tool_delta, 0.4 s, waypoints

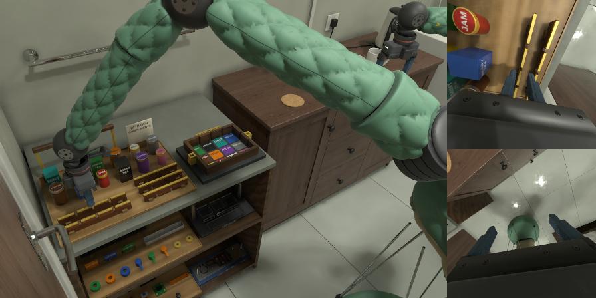R 625 591 1139, 0 100 0, 96 0 26, 110. L -376 792 692, 0 100 0, 54 0 -84, 24. Base. Camera 1609, 2 65 76, 100 -3 0

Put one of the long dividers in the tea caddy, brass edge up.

R500501501500500500500 L501500507500500500500 B500500500
